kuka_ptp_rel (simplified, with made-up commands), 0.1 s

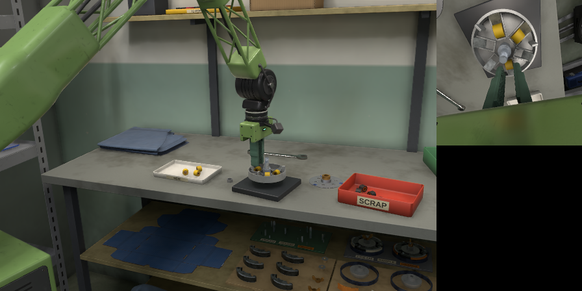R joints 5 49 99 0 32 -97, 892 -73 67, 0 0 -100, -100 -3 0, 18. Torso joints 725. Base. Camera -145 -722 511, 76 58 -30, 60 -80 -4

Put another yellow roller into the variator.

PTP_REL {A1 -0.76, A2 -0.38, A3 0.02, A4 0.00, A5 0.35, A6 2.43}
